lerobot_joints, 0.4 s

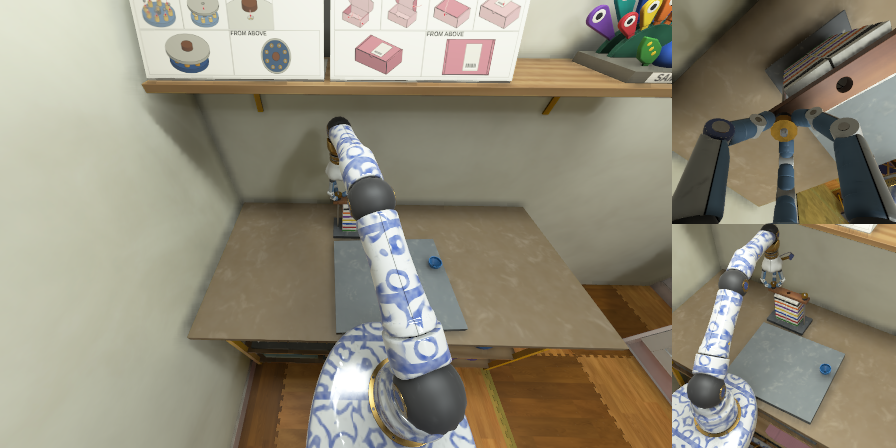R joints -18 57 -11 41 9 82 165, 671 152 208, 1 0 -100, -90 -43 -1, 24, tips 0 -19 146, 18 7 146, -17 13 146. Torso joints 575. Base. Camera 19 152 777, 66 1 -75, 1 -100 0
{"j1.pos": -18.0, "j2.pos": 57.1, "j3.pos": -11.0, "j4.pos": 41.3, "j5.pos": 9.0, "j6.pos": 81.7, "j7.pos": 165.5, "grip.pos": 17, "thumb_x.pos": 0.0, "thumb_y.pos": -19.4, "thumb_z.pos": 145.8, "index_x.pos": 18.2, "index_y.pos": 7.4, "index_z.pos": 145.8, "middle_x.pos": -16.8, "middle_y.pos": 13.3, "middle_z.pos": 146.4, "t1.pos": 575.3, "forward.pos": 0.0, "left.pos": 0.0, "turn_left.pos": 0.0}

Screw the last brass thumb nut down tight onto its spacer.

{"j1.pos": -18.0, "j2.pos": 57.0, "j3.pos": -11.0, "j4.pos": 41.3, "j5.pos": 9.0, "j6.pos": 81.7, "j7.pos": 165.8, "grip.pos": 25, "thumb_x.pos": 0.0, "thumb_y.pos": -25.7, "thumb_z.pos": 146.0, "index_x.pos": 23.1, "index_y.pos": 12.9, "index_z.pos": 146.1, "middle_x.pos": -22.1, "middle_y.pos": 14.5, "middle_z.pos": 146.6, "t1.pos": 575.4, "forward.pos": 0.0, "left.pos": -0.1, "turn_left.pos": 0.0}
